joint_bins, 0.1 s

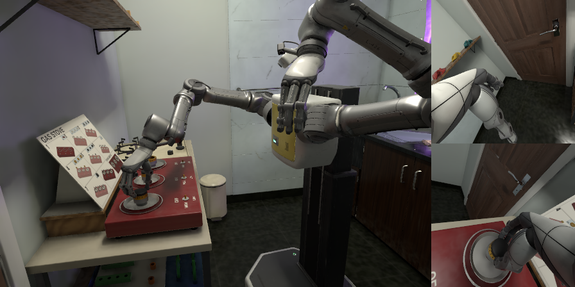R joints 105 24 -101 83 77 -41 59, 727 138 130, 0 0 -100, 83 56 0, 42, tips 14 21 134, 26 78 135, 7 79 135, -12 47 60. L joints 110 120 -62 117 -88 111 -120, 343 481 406, 0 0 -100, -71 -70 0, 104, tips 9 10 133, 25 -112 135, 6 -113 135, -11 -113 131. Torso joints 656. Base. Camera 643 1016 535, -21 -94 -28, -97 23 -4

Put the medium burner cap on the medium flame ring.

128 128 128 128 128 128 128 106 128 127 128 128 129 128 128 129 128 128 128 128 128 128 128 128 128 128 128 255 128 128 128 128 128 128 128 128 128 128 128 128 128 128 128 128
